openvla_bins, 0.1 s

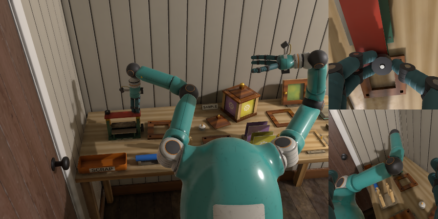R 373 -183 1248, -95 5 30, 25 -43 87, 126, tips 0 -75 146, 12 74 147, -12 74 147. L -146 -4 1628, 2 81 59, 15 -58 80, 19, tips 0 19 145, 12 -16 146, -12 -18 147. Base. Camera 1878, -3 -81 -58

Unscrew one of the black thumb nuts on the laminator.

128 128 128 128 128 128 255 128 128 128 128 128 128 128 128 128 128 128 128 127 92 103 9 128 128 128 128 128 128 128 128 128 128 128 128
